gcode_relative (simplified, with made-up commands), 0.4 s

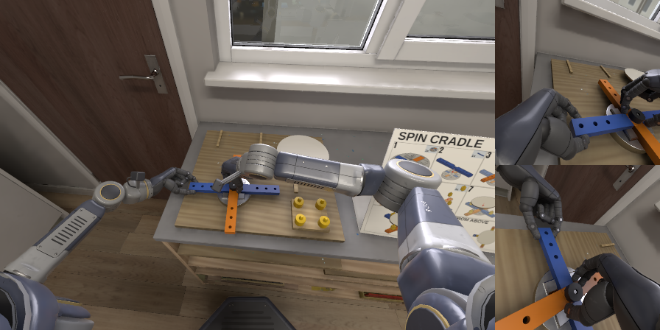R 480 46 67, 0 -2 -100, 81 58 -1, 37, tips 15 21 125, 24 74 126, 6 72 125, -10 40 66, -22 40 58. L 484 187 49, -2 -80 -60, -100 3 0, 13, tips 16 -27 124, 16 -66 125, 6 -45 63, -10 -43 56, -22 -42 51. Base. Head 0 50. Camera 111 1 604, 65 0 -76, 0 -100 0

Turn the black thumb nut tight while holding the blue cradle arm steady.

T1 G91 G1 X0.3 Y-0.9 Z-0.2 A0.2 B0.1 C33.6 S35.9
T1 M100 (index) -0.3 -1.4 -0.7
T1 M100 (little) 0.7 -1.1 1.5
T2 G91 G1 X0.0 Y0.0 Z0.0 A0.0 B0.0 C0.0 S0.0
